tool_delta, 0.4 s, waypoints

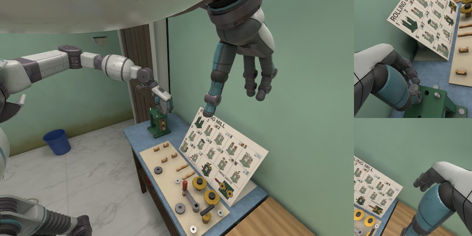R 121 155 302, 0 100 0, 83 0 55, 119, tips 21 -14 152, 30 130 154, 6 130 155. L -88 537 883, 0 100 1, -95 0 31, 13, tips 26 -41 153, 34 -76 154, 8 -74 154. Camera 721, -1 56 83, 100 1 0

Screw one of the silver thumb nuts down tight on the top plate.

R500501500500500500500t500500500 L499500500500500509487t489476491i497514496m500509496
